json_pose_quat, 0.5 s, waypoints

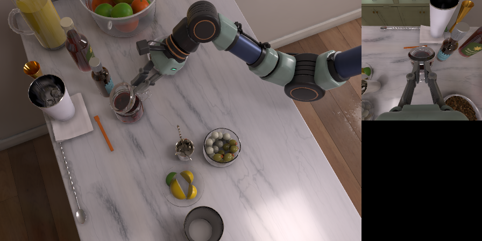R 538 -262 127, 74 5 -67, 7 -100 0, 10. Base. Camera 591 149 912, -13 -33 -93, -92 38 0
{"arm": {"position": [0.538, -0.262, 0.127], "rotation": [0.012, -0.912, -0.031, -0.408], "gripper": 0.010}, "base": [0.000, 0.000, 0.000]}

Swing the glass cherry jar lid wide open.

{"arm": {"position": [0.579, -0.260, 0.160], "rotation": [0.013, -0.927, -0.031, -0.374], "gripper": 0.009}}
